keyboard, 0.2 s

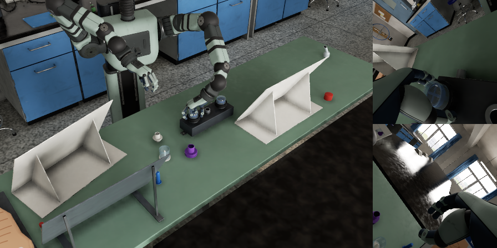R -137 790 1205, 25 94 -21, 72 -33 -61, 29, tips 12 18 104, 20 60 105, 5 60 105, -8 34 56. L 33 1024 1339, -1 100 -1, 100 1 10, 56, tips 15 -6 105, 20 -75 106, 5 -75 106, -8 -36 47. Base. Camera 1097, 0 62 78, 100 0 0

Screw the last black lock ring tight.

R> x1 L> r7 q6 z12 thumb -2 5 -1 index 0 -7 -1 middle 0 -7 -1 ring 0 1 4
